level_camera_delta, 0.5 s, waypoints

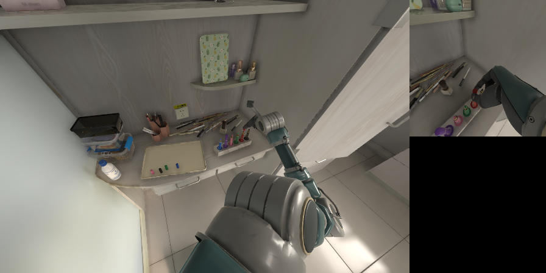R 220 500 536, -41 85 33, 63 1 78, 0, tips 16 35 124, 16 56 126, 6 44 63, -10 43 57, -21 42 51. Base. Head -53 47. Camera 657, 0 74 68, 100 0 0

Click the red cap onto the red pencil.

R500513500499500500499t505529487i506471486m500501500r500500499l500500499 B500500500
